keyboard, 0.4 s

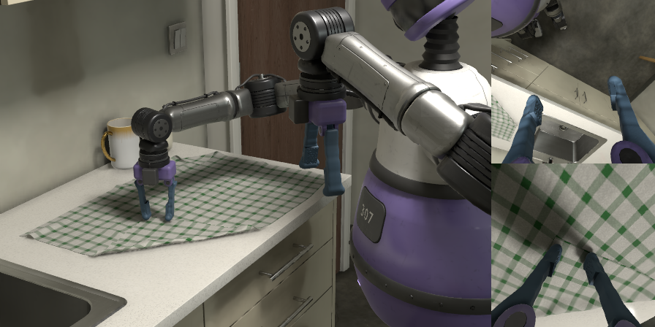R -217 741 1680, 0 100 0, 98 0 -18, 36. L 101 435 1116, 0 100 0, 23 0 -97, 100. Camera 763, -1 35 94, 100 2 0

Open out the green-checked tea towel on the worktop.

R> f6 x36
